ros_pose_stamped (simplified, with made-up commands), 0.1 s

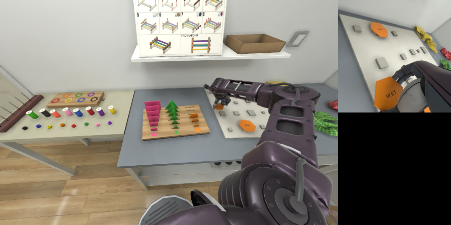R 428 -553 67, -2 5 -100, 4 -100 -5, 58, tips 13 4 104, 20 76 105, 5 75 105, -8 35 49, -18 34 44. Base. Head -28 47. Camera 121 -41 557, 60 -32 -73, -47 -88 0
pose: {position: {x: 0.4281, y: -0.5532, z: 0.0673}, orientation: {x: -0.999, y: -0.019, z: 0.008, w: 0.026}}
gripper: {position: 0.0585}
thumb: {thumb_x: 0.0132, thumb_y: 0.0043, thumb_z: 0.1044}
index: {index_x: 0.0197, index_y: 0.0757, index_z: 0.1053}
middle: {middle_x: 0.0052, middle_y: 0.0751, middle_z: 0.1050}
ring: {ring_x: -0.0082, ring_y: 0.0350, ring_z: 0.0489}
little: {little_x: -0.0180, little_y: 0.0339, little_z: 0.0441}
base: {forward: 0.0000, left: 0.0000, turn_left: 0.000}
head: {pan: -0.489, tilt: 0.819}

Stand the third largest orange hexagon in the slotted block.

pose: {position: {x: 0.4529, y: -0.5124, z: 0.0616}, orientation: {x: -0.997, y: 0.064, z: 0.010, w: 0.039}}
gripper: {position: 0.0435}
thumb: {thumb_x: 0.0135, thumb_y: 0.0117, thumb_z: 0.1045}
index: {index_x: 0.0193, index_y: 0.0723, index_z: 0.1056}
middle: {middle_x: 0.0053, middle_y: 0.0698, middle_z: 0.1053}
ring: {ring_x: -0.0082, ring_y: 0.0351, ring_z: 0.0488}
little: {little_x: -0.0178, little_y: 0.0339, little_z: 0.0440}
base: {forward: -0.0001, left: -0.0002, turn_left: 0.000}
head: {pan: -0.491, tilt: 0.819}
